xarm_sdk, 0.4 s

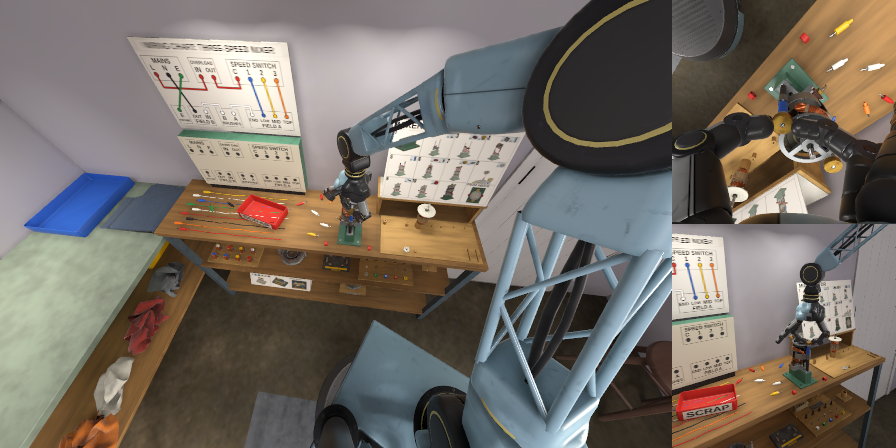R 465 458 187, 0 0 -100, 40 92 0, 18, tips 0 -23 156, 30 122 159, 0 18 157, -30 122 159. Camera 14 242 805, 50 31 -81, 53 -85 0
arm.set_servo_cartesian([465.3, 458.5, 187.1, -179.8, -0.1, 156.4])
arm.set_gripper_position(101)
arm.move_thumb(0.0, -23.3, 156.3)
arm.move_index(30.3, 122.0, 159.1)
arm.move_middle(0.0, 18.1, 157.3)
arm.move_ring(-30.3, 122.2, 158.8)

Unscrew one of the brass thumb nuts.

arm.set_servo_cartesian([464.3, 458.9, 186.6, -180.3, -0.4, 192.2])
arm.set_gripper_position(10)
arm.move_thumb(0.0, -8.7, 148.7)
arm.move_index(30.3, 115.9, 163.5)
arm.move_middle(0.0, -4.8, 143.7)
arm.move_ring(-30.3, 115.6, 165.0)
